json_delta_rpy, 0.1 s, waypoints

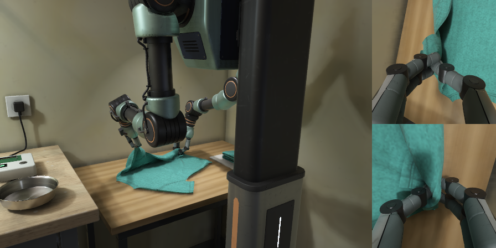R 587 -141 30, 19 26 -95, 94 22 25, 0, tips 0 -7 146, 12 5 147, -12 6 148. L 482 131 140, 47 -39 -79, -88 -17 -44, 0, tips 0 4 146, 12 1 146, -12 -7 147. Base. Camera -619 576 520, 82 -52 -24, -53 -85 1

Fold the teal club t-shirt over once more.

{"right": {"position": {"x": 2.4, "y": 1.0, "z": -0.9}, "rotation": {"roll": -0.4, "pitch": 0.2, "yaw": 1.2}, "thumb": {"thumb_x": 0.0, "thumb_y": 31.1, "thumb_z": -19.9}, "index": {"index_x": 0.0, "index_y": -23.4, "index_z": -13.0}, "middle": {"middle_x": 0.0, "middle_y": -26.5, "middle_z": -14.4}}, "left": {"position": {"x": -37.5, "y": -15.2, "z": -22.6}, "rotation": {"roll": -4.8, "pitch": -1.7, "yaw": 2.1}, "thumb": {"thumb_x": 0.0, "thumb_y": -14.0, "thumb_z": -7.4}, "index": {"index_x": 0.0, "index_y": 8.1, "index_z": -4.2}, "middle": {"middle_x": 0.0, "middle_y": 13.7, "middle_z": -5.6}}, "base": {"forward": 0.2, "left": 0.0, "turn_left": 0.0}}
